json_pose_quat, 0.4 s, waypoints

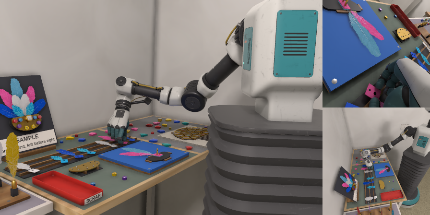R 461 -395 7, -1 0 -100, 12 99 0, 9, tips 17 29 106, 18 62 108, 6 44 73, -10 40 65, -22 39 59. Base. Camera 281 866 391, 2 -98 -18, -100 -3 4
{"arm": {"position": [0.461, -0.395, 0.007], "rotation": [0.003, -0.062, -0.998, -0.001], "gripper": 0.009, "thumb": [0.017, 0.029, 0.106], "index": [0.018, 0.062, 0.108], "middle": [0.006, 0.044, 0.073], "ring": [-0.010, 0.040, 0.065], "little": [-0.022, 0.039, 0.059]}, "base": [0.000, 0.000, 0.000]}

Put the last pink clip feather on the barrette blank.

{"arm": {"rotation": [0.005, -0.064, -0.998, -0.001], "gripper": 0.000, "thumb": [0.018, 0.034, 0.104], "index": [0.019, 0.055, 0.105], "middle": [0.006, 0.044, 0.069], "ring": [-0.010, 0.040, 0.060], "little": [-0.020, 0.040, 0.055]}, "base": [0.001, 0.000, 0.000]}
